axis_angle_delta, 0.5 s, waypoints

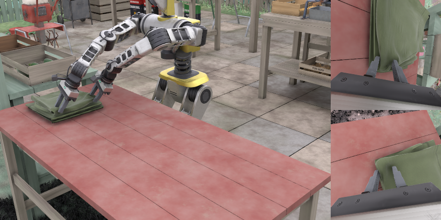R 669 -61 868, 43 -31 -84, -14 -95 28, 36. L 480 -62 868, 28 -54 -79, -18 -84 51, 36. Base. Camera 1433 1597 1609, -59 -70 -40, -75 66 -3

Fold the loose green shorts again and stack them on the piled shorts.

right position: -0.1 0.7 0.1; rotation: 0.88 0.01 0.48 2.5; gripper: 3.8
left position: -0.1 0.6 0.3; rotation: 0.96 0.01 0.29 2.5; gripper: 3.8
base: 0.0 0.0 0.0
